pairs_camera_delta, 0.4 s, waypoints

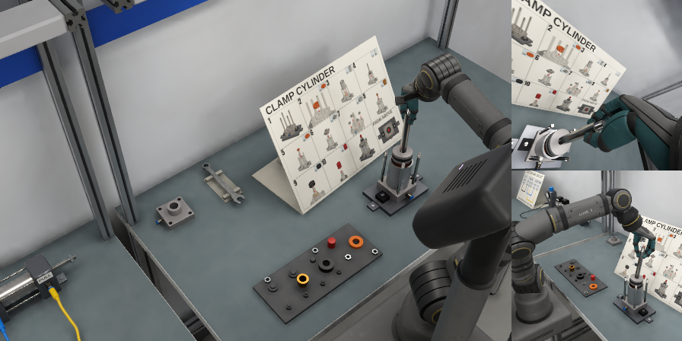R 356 -124 1439, 7 74 66, -13 -65 75, 7, tips 13 28 104, 20 50 105, 5 45 105. Base. Camera 1220, -3 -69 -72

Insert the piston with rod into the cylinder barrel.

position x=+0 y=+5 z=+7 rotation rx=-1.3 ry=+0.0 rz=+0.1 grip=-7 thumb thumb_x=+2 thumb_y=+14 thumb_z=-5 index index_x=-2 index_y=-10 index_z=-4 middle middle_x=+0 middle_y=-4 middle_z=-2
